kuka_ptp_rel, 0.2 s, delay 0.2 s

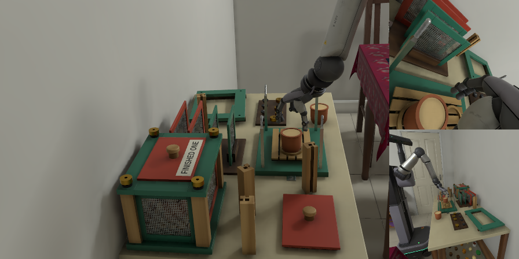R joints 138 8 3 121 -120 -32 149, 475 -217 113, 0 -1 -100, 78 -62 1, 70, tips 13 -2 104, 20 81 105, 6 81 105, -8 34 55. Torso joints 780. Base. Camera 493 913 661, 20 -88 -44, -98 -18 -9

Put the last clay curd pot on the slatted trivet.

PTP_REL {A1 6.61, A2 7.98, A3 -7.32, A4 1.37, A5 -11.24, A6 4.88, A7 -6.30}
GRIP(70.9)
